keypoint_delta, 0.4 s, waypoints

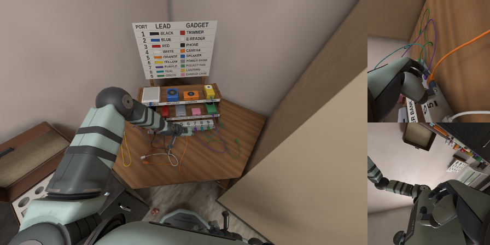R 66 530 11, -20 -91 37, -97 14 -20, 14, tips 15 21 91, 14 58 92, 6 36 62, -9 34 55. L 13 652 444, -5 90 44, -99 0 -11, 4, tips 15 -28 90, 15 -52 91, 6 -38 53, -8 -36 47. Base. Head 9 50. Camera 1512, 0 77 64, 100 0 0

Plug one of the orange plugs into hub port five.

R500500500505498500496500498t501499500i500499500m500500500r500500499 L492506507508500503500500501t500494497i501506497m500500500r500501501 B500500500
